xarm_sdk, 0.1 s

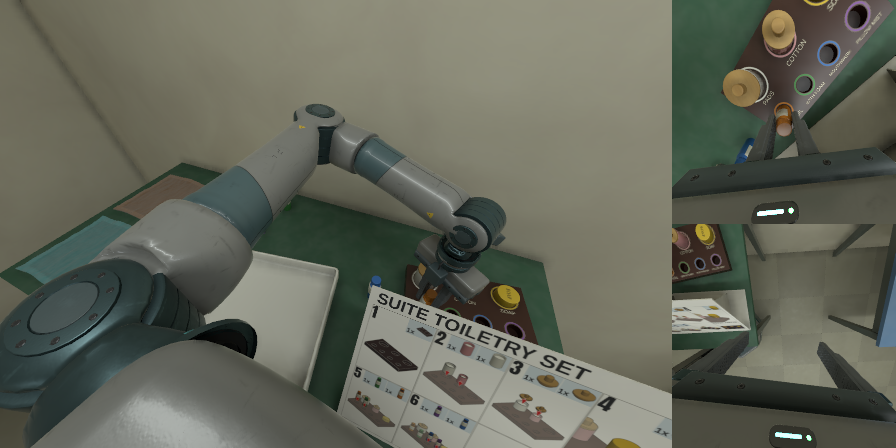R 341 -497 373, 0 0 -100, 0 -100 0, 128. L 454 10 75, 0 0 -100, -43 -90 0, 29. Base. Head 34 46. Camera 120 43 601, 57 40 -72, 57 -82 0
right.set_servo_cartesian([341.3, -496.6, 373.3, -179.8, 0.1, 0.0])
right.set_gripper_position(850)
left.set_servo_cartesian([454.2, 10.0, 75.4, -180.0, 0.1, -25.7])
left.set_gripper_position(192)
base.move(0.0, 0.0, 0.0)
head.move(34.4, 45.8)

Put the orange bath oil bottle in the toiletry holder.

right.set_servo_cartesian([341.4, -496.5, 373.3, -179.9, 0.1, 0.0])
left.set_servo_cartesian([454.5, 10.0, 64.2, -180.0, 0.1, -25.8])
left.set_gripper_position(161)
base.move(0.0, -0.2, 0.0)
head.move(34.3, 45.8)
